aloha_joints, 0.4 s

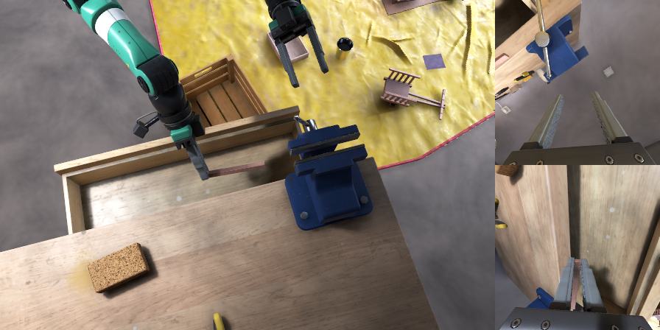R joints -26 -1 89 -10 -53 -57, 374 -54 165, 58 13 -80, -81 10 -57, 12. L joints -2 -38 107 6 21 -34, 289 198 332, 100 0 0, 0 88 48, 52. Torso joints 512. Base. Camera 663 -9 1010, -31 6 -95, 25 97 -2
[-0.035, -0.670, 1.873, 0.100, 0.369, -0.590, 0.65, -0.456, -0.024, 1.558, -0.176, -0.919, -0.993, 0.15, 0.512, 0.000, 0.000, 0.000]

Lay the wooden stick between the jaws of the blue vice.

[-0.035, -0.670, 1.872, 0.100, 0.370, -0.590, 0.65, -0.489, -0.035, 1.625, -0.223, -0.908, -1.057, 0.00, 0.512, 0.000, 0.000, 0.000]
